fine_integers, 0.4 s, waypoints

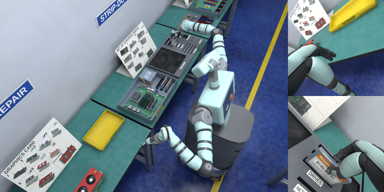R 616 -556 91, 2 -1 -100, 100 -1 2, 5, tips 13 31 104, 18 48 105, 4 48 105. L 319 488 113, 0 0 -100, -87 -50 0, 81, tips 13 10 103, 18 -89 104, 3 -90 105. Base. Camera -15 1029 1511, 32 -50 -80, -88 -47 -6
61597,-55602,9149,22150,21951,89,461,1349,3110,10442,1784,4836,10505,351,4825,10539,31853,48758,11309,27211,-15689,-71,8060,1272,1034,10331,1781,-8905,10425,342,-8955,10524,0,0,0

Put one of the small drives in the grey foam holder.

61674,-55563,8224,22144,21961,88,0,1449,4566,9927,1693,3942,10181,374,4307,10317,31856,48779,11297,27226,-15701,42,8060,1268,1034,10331,1784,-8905,10425,342,-8955,10524,37,-73,11
